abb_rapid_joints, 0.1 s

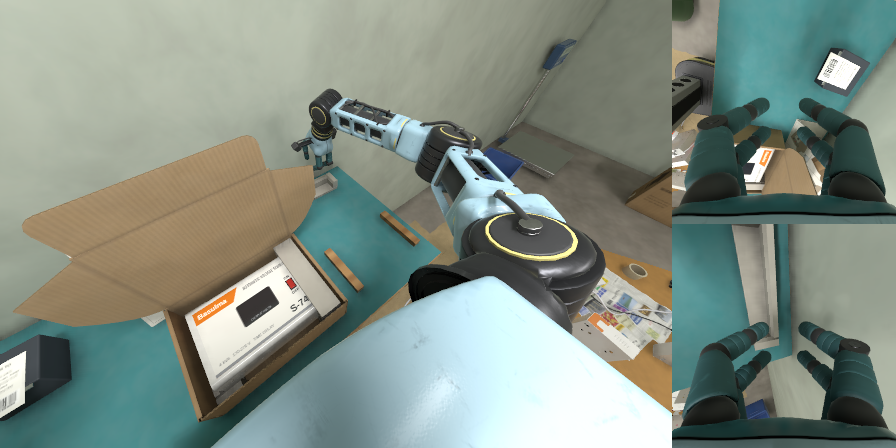R joints 67 50 -67 69 67 -69 21, 636 -374 158, 36 -2 -93, 93 -6 37, 30, tips 19 -23 131, 19 23 131, -19 23 131, -19 -23 131. L joints 41 125 -39 129 112 -70 -146, 331 424 301, 17 0 -98, 93 34 16, 30, tips 19 23 131, 19 -23 131, -19 -23 131, -19 24 131. Torso joints 710. Base. Head -38 54. Camera 109 -45 641, 46 -37 -81, -62 -78 0
T_ROB_R: MoveAbsJ [67.1,50.0,-66.7,69.1,67.2,-69.5,21.0], vmax, fine, tool0;
T_ROB_R: g_MoveTo 29.7;
T_ROB_R: Set_thumb [18.6,-22.9,130.7];
T_ROB_R: Set_index [18.6,23.0,130.9];
T_ROB_R: Set_middle [-18.6,23.2,130.7];
T_ROB_R: Set_ring [-18.6,-23.1,130.7];
T_ROB_L: MoveAbsJ [40.8,125.2,-38.8,129.2,112.2,-69.8,-145.5], vmax, fine, tool0;
T_ROB_L: g_MoveTo 29.7;
T_ROB_L: Set_thumb [18.6,23.1,130.7];
T_ROB_L: Set_index [18.6,-22.8,130.5];
T_ROB_L: Set_middle [-18.6,-23.1,131.2];
T_ROB_L: Set_ring [-18.6,23.5,131.2];
Set_torso [709.7];
Set_base [0.0,0.0,0.0];
Set_head [-38.4,54.0];

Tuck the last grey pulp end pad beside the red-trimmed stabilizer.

T_ROB_R: MoveAbsJ [63.1,44.6,-69.3,72.0,60.7,-66.1,30.6], vmax, fine, tool0;
T_ROB_R: g_MoveTo 29.6;
T_ROB_R: Set_thumb [18.5,-23.1,130.8];
T_ROB_R: Set_index [18.6,22.7,130.6];
T_ROB_R: Set_middle [-18.6,23.5,130.8];
T_ROB_R: Set_ring [-18.6,-23.2,130.6];
T_ROB_L: MoveAbsJ [40.8,125.2,-38.9,129.1,112.2,-69.9,-145.6], vmax, fine, tool0;
T_ROB_L: g_MoveTo 29.9;
T_ROB_L: Set_thumb [18.6,23.5,130.7];
T_ROB_L: Set_middle [-18.6,-23.0,131.2];
T_ROB_L: Set_ring [-18.6,24.3,131.2];
Set_base [0.0,-0.1,0.0];
